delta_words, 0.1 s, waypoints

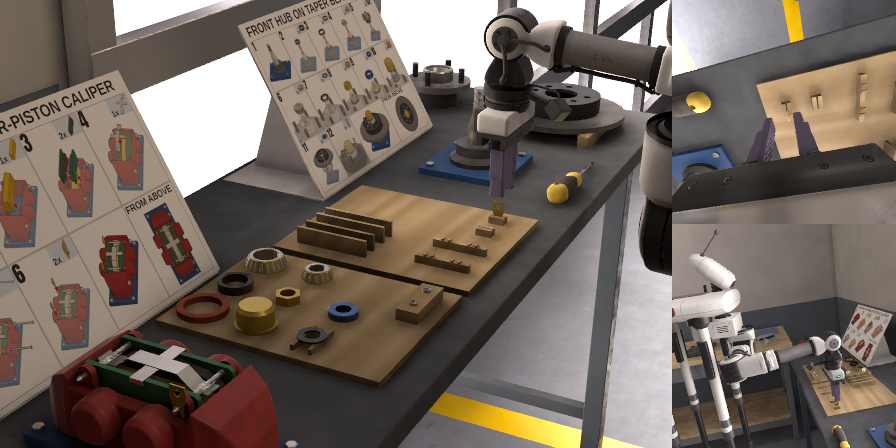R 243 588 1507, 0 100 0, -49 0 -87, 27. Base. Camera 1536, 0 40 92, 100 0 0

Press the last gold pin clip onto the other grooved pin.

R left 1 down 4 near 1 tipaway 0 B499500500
